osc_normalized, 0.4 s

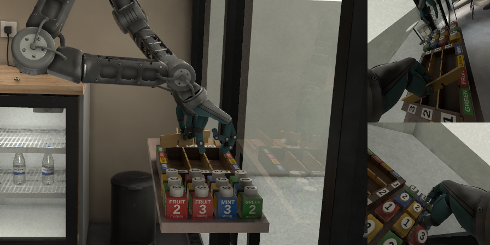R 358 -303 166, 0 0 -100, 99 17 0, 42, tips 15 18 124, 24 75 125, 6 76 125, -10 40 66. L 328 73 104, 0 -2 -100, -53 85 -2, 1, tips 15 -37 124, 24 -52 126, 6 -54 125, -10 -43 56. Base. Camera 116 -1829 582, 10 97 -22, 99 -10 4

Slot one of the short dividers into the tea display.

[0.000, 0.000, 0.000, 0.000, 0.000, 0.000, 0.12, 0.000, 0.000, 0.000, 0.000, 0.000, 0.000, 0.000, 0.000, 0.000, 0.000, 0.000, 0.000, 0.085, -0.466, 0.000, -0.002, 0.001, -0.465, 1.00, 0.000, 0.000, 0.000, 0.000, 0.000, 0.000, 0.000, 0.000, 0.000, 0.000, 0.000, 0.000, 0.000, 0.000, 0.000]
